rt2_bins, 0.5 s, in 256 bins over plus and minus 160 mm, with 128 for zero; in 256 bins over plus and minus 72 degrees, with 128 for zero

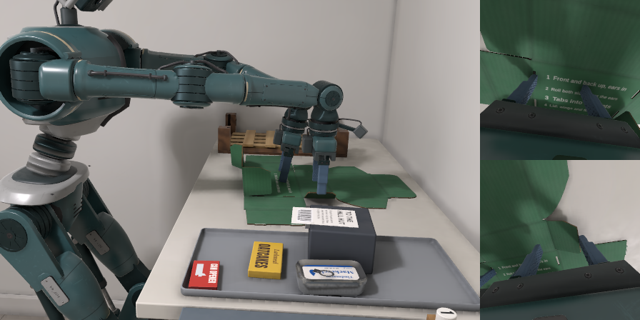R 637 -77 50, 0 5 -100, 6 -100 -5, 72. L 556 99 16, -17 0 -99, 0 -100 0, 85. Base. Camera 519 -1150 410, -6 96 -28, 100 7 2

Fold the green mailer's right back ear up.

0 129 111 105 128 128 128 92 127 130 129 128 128 128 58 128 128 128
